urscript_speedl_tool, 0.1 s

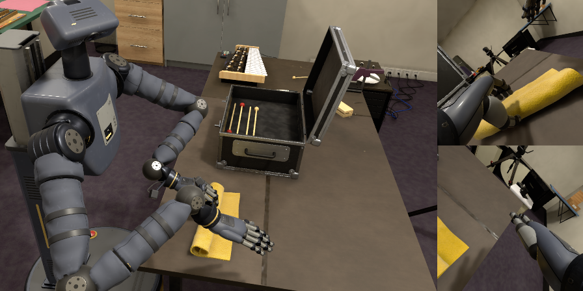R 93 844 736, 8 100 0, 100 -8 4, 29, tips 55 104 74, 27 143 97, 5 153 102, -18 145 97, -40 123 85. L 13 938 979, 43 90 -6, -89 44 13, 50, tips 15 -13 125, 21 -78 125, 4 -78 125, -12 -78 122, -27 -80 109. Base. Camera 1608, 4 57 82, 100 -6 0

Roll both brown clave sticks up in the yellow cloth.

speedl(in_tool([0.000, 0.000, 0.000, 0.00, 0.00, 0.00]), a=5) # right
rq_move(178) # right
set_thumb([0.000, 0.000, 0.000]) # right
set_index([0.000, 0.000, 0.000]) # right
set_middle([0.000, 0.000, 0.000]) # right
set_ring([0.000, 0.000, 0.000]) # right
set_little([0.000, 0.000, 0.000]) # right
speedl(in_tool([0.007, 0.024, 0.047, 0.03, -0.01, 0.13]), a=5) # left
rq_move(137) # left
set_thumb([0.000, 0.000, 0.000]) # left
set_index([0.000, 0.000, 0.000]) # left
set_middle([0.000, 0.015, 0.000]) # left
set_ring([0.000, 0.000, 0.000]) # left
set_little([0.000, 0.000, 0.000]) # left
set_base([0.000, 0.000, 0.00])
